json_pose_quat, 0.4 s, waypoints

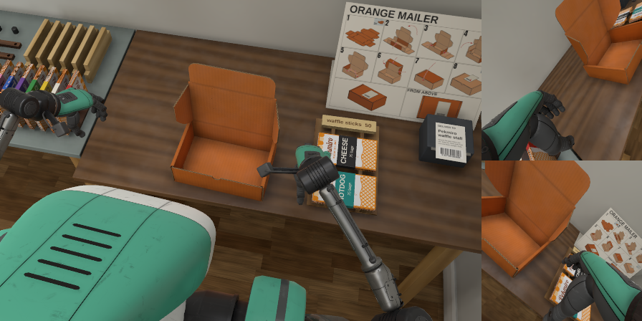R 483 -214 897, 0 0 -100, 99 11 0, 96, tips 15 -12 123, 21 105 125, 4 106 125, -13 107 121, -27 101 104. L 527 322 907, 6 -3 -100, -87 49 -7, 49, tips 15 -15 125, 21 -79 125, 4 -79 125, -13 -79 122, -27 -81 109. Base. Camera -91 -190 1890, 51 11 -85, 20 -98 -1
{"right": {"position": [0.483, -0.214, 0.897], "rotation": [0.001, -0.667, -0.745, 0.001], "gripper": 0.096, "thumb": [0.015, -0.012, 0.123], "index": [0.021, 0.105, 0.125], "middle": [0.004, 0.106, 0.125], "ring": [-0.013, 0.107, 0.121], "little": [-0.027, 0.101, 0.104]}, "left": {"position": [0.527, 0.322, 0.907], "rotation": [0.019, -0.504, 0.863, -0.027], "gripper": 0.049, "thumb": [0.015, -0.015, 0.125], "index": [0.021, -0.079, 0.125], "middle": [0.004, -0.079, 0.125], "ring": [-0.013, -0.079, 0.122], "little": [-0.027, -0.081, 0.109]}, "base": [0.000, 0.000, 0.000]}

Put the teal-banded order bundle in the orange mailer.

{"right": {"position": [0.483, -0.215, 0.897], "rotation": [0.002, -0.667, -0.745, 0.001], "thumb": [0.015, -0.013, 0.124], "index": [0.021, 0.106, 0.124], "middle": [0.004, 0.107, 0.125], "ring": [-0.013, 0.106, 0.122], "little": [-0.028, 0.105, 0.102]}, "left": {"position": [0.528, 0.322, 0.907], "rotation": [0.019, -0.505, 0.862, -0.027], "little": [-0.028, -0.081, 0.109]}, "base": [0.020, -0.093, 0.002]}
